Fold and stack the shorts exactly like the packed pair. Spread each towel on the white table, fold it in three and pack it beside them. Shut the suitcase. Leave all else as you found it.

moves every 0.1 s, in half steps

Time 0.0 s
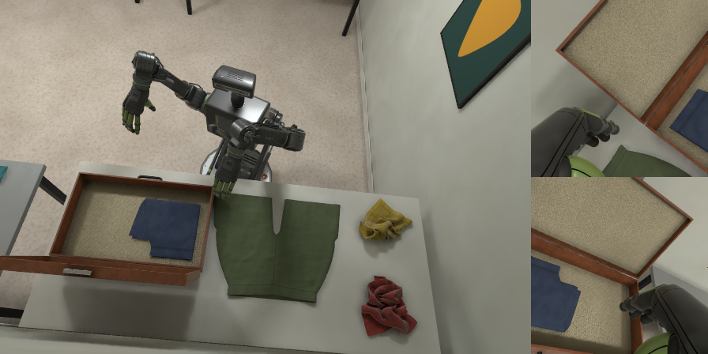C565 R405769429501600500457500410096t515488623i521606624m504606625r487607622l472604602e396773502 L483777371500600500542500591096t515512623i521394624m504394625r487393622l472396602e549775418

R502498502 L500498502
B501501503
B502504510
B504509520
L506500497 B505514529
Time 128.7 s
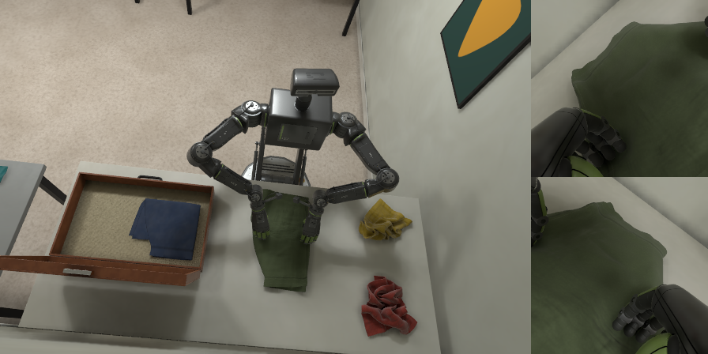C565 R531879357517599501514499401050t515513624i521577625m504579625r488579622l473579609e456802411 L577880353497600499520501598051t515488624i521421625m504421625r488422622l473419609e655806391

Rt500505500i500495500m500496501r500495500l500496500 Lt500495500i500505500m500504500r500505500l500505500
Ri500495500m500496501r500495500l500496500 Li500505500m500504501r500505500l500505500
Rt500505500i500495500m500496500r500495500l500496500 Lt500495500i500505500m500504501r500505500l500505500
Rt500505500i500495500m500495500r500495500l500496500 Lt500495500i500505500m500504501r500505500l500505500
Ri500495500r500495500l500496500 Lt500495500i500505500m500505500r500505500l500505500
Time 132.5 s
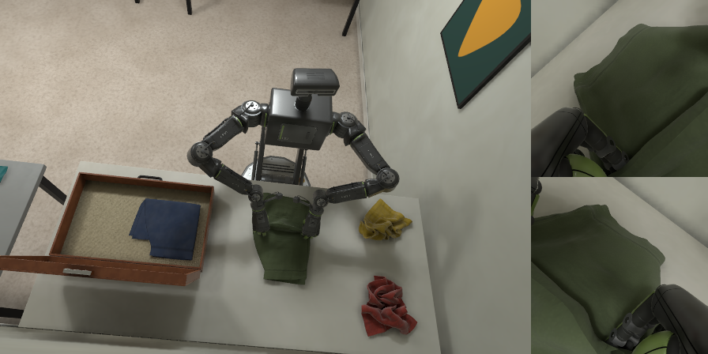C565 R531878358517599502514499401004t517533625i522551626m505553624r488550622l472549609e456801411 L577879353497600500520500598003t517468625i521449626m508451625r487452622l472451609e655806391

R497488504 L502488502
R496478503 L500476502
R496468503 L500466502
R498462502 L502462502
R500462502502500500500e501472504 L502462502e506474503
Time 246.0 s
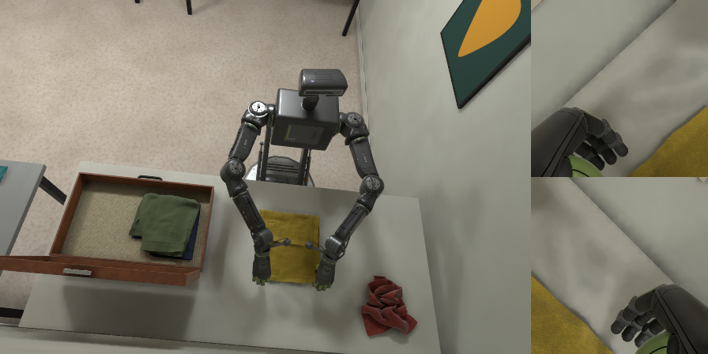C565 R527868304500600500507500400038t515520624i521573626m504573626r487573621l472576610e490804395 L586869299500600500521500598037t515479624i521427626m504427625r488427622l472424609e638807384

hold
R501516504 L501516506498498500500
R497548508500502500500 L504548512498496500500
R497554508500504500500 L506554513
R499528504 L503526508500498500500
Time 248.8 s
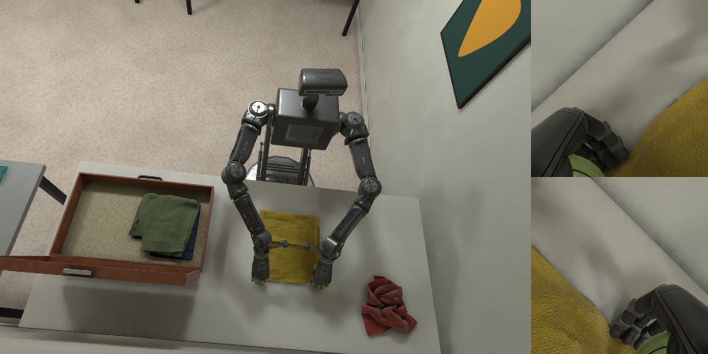C565 R527879305500600500505500400029t515524624i521568626m504569625r487568621l472571610e492810395 L587880301500600500519500598028t514476625i521432626m504432625r488432622l472430609e638813384

Rt500504500i500495500l500495500 Lt500494500i500506500m500505500r500505500l500505500
Rt500505500i500495500m500496501r500495500l500494500 Lt501494500i500506500m500505500r500505500l500505500
R498506502t500505500i500495500m500496501r500495500l501494500 Lt501493499i500506500m500505500r500505500l500505500
Rt501505500i500494500m500496500r500495500l501494500 Lt501493499i500506499m500505500r500505500l500506500
Rt501506500i500494500m500495500r500495500l500494500 Lt500493499i500507499m500505500r500505500l500506500
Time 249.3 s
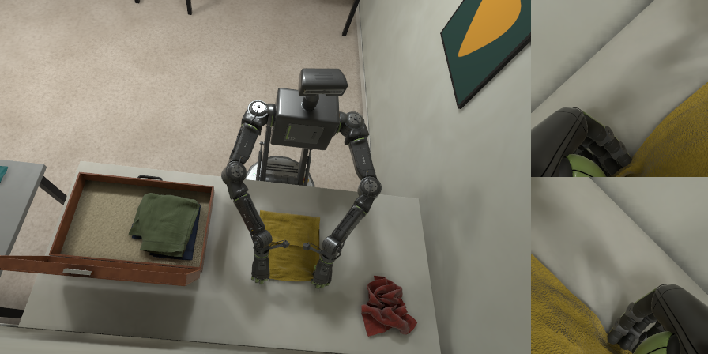C565 R527879305500600500505500400018t515529625i521560626m504563625r487560621l473562610e492811395 L587880301500600500519500598013t515469625i521441625m504440625r488440622l472439610e638813384

Rt500506500i500494500m500495500r500495500l500494500 Li500506500m500505500r500505500l500506500
Rt500506500i500494500m500495500r500495500l500494500 Lt500494500m500505500r500505500l500506500
Rt500506500i500494500m500495500r500495500l500494500 Lt500499500i500507500m500505500r500505500l500506500
R498506502t500507499i500493499m500495500r500495500l500494500 L501506504i500508499m500506500r500505500l500506500
Rt500508499i500493498m500495500r500495500l500494499 Li499509498m500507499r500505500l501506500
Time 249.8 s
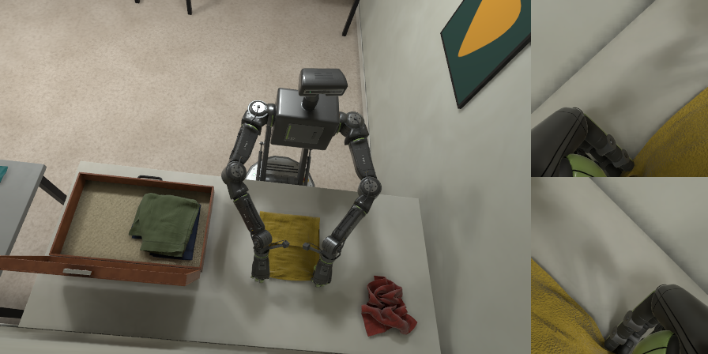C565 R527879305500600500505500400005t515534625i521552626m504555626r487552622l472552610e492811395 L587880301500600499519501598008t514470625i522447626m504446626r488448622l472448610e638813384

Rt500505499i500494498m500494499r500495500 Lm500507499r500506500
R499506504t500503499m500494499r500496500 L503506504t502490498i499507498m500503499
Ri499498500m500494500 L503504504t503475492i499512495m501505497
R499504504t500505499m500497500 Lt505463485i498519492m501508495
Rt501518495i499492497m500497498 Lt506462482i497521490m501509494
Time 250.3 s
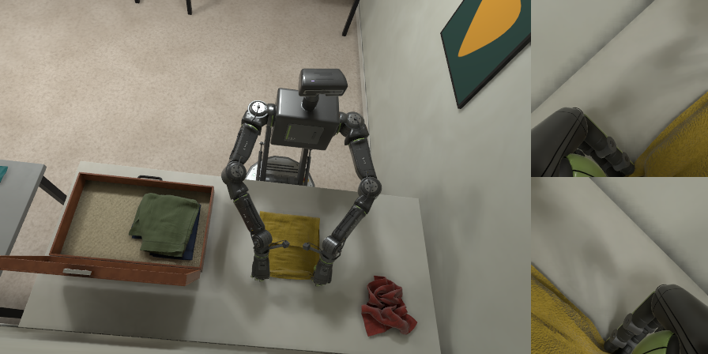C565 R527879305500600500505500400002t515534625i521551626m504550626r487547622l472549609e492810395 L587880301500600500519500598001t513467625i521451625m504450625r488453622l473451610e638813384

R499506504t503532487i498485493m501494495 Lt506462482m501510495
Rt505540480i498480490m501490494 Li497521490
hold
Rt505538481i494483492 Lt506462482m500511495
Ri496481491 L501506504
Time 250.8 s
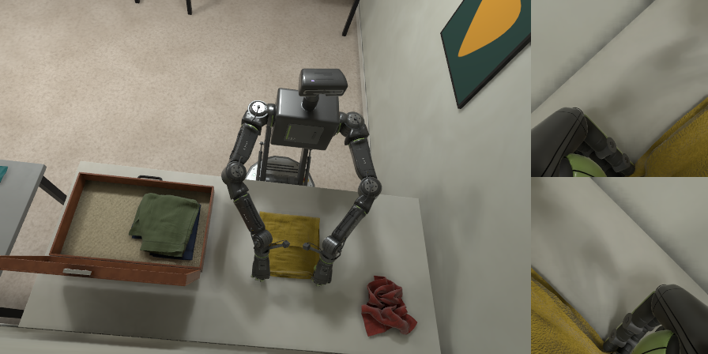C565 R527879305500600500505500400000t514538625i522549625m505551625r487547622l472549609e492810395 L587880301499600500519500598000t513466625i522451625m502451625r488453622l473451610e638813384

R496506503i497480490 Lt506461482
hold
Lm503510494
Lt506460481
hold
R496504503 L500504502
R497494504 L501494504m503511494
R495484509 L501482506
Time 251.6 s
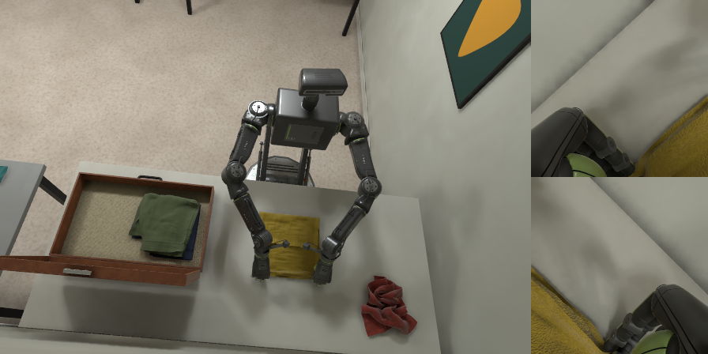C565 R527879306500600500505500400000t514538624i522550626m505551625r487547622l472549609e491810395 L587879301500600500519500598000t513465625i522450625m503451626r488453622l473451610e638812384

R496474513 L501472508
R500466514 L502464512500500498500
R500462516 L502460516
R499462520 L502460518t506462481
R501460522496500501500 L503460522496502501500
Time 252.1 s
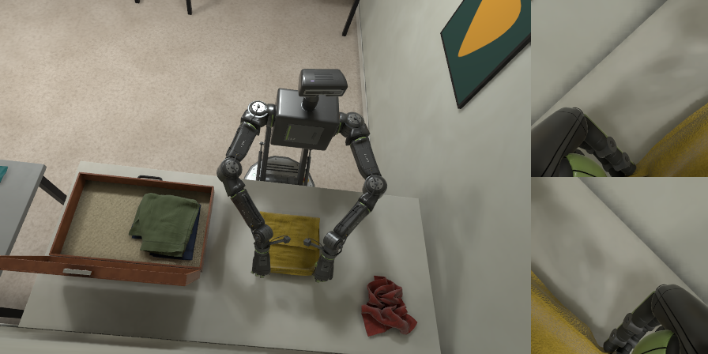C565 R527871309500600500505500400000t514538624i521550626m505551625r487547622l472549609e486805397 L587871304500600500519500598000t514465625i522450626m507451626r488453622l473451610e642807384

R501458526494500501500 L503458526494502501500
R500456532492498501500e470468516 L504458532494502501500e529468508
R501458538492498501500e470468518 L503458536492502501500e532468510
R502464542492498501500e468474520 L504462542492502499500
R502468544492498501500 L506468546492502499500
